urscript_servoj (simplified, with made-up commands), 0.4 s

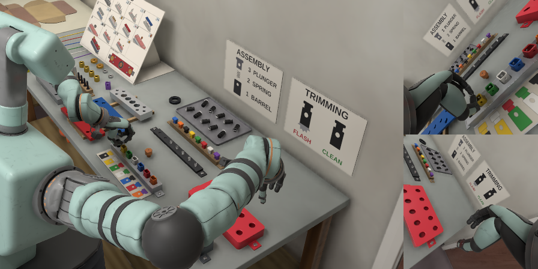R joints 68 125 -56 119 122 -51 22, 452 -425 193, 0 0 -100, 99 17 0, 37, tips 13 14 105, 18 65 105, 3 64 106. L joints 97 62 -92 141 63 -93 130, 439 103 49, 9 -2 -100, -98 17 -9, 0, tips 15 -30 90, 16 -47 92, 6 -37 56. Torso joints 161. Base. Camera -229 -843 934, 59 55 -60, 69 -72 3
right: servoj([1.1798, 2.1733, -0.9776, 2.0756, 2.1312, -0.8822, 0.3921])
right: rq_move(136)
right: set_thumb([0.013, 0.014, 0.105])
right: set_index([0.018, 0.065, 0.105])
right: set_middle([0.003, 0.064, 0.106])
left: servoj([1.6905, 1.0796, -1.6127, 2.4567, 1.0984, -1.6182, 2.2701])
left: rq_move(255)
left: set_thumb([0.015, -0.030, 0.090])
left: set_index([0.016, -0.047, 0.092])
left: set_middle([0.006, -0.037, 0.056])
set_torso([0.161])
set_base([0.000, 0.000, 0.0000])

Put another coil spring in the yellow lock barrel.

right: set_index([0.018, 0.065, 0.106])
left: servoj([1.6828, 1.0728, -1.6158, 2.4529, 1.0901, -1.6205, 2.2729])
left: set_thumb([0.015, -0.032, 0.089])
left: set_index([0.016, -0.044, 0.091])
set_base([0.000, 0.000, 0.0002])
